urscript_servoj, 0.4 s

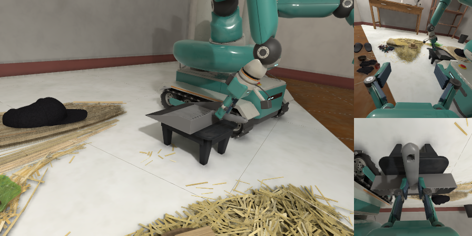R joints 40 50 108 129 -44 5, 277 -436 181, -45 -3 -89, 7 -100 0, 22. L joints 23 71 68 57 87 43, 556 124 347, -2 -100 -7, -99 1 10, 96. Torso joints 22. Camera 662 -1048 433, -65 67 -37, 70 71 6
servoj([0.6996, 0.8755, 1.8764, 2.2502, -0.7753, 0.0909]) # right
rq_move(198) # right
servoj([0.3965, 1.2327, 1.1854, 0.9884, 1.5121, 0.7590]) # left
rq_move(0) # left
set_torso([0.022])

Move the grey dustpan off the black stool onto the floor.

servoj([0.6964, 0.8659, 1.8813, 2.2562, -0.7789, 0.0860]) # right
rq_move(254) # right
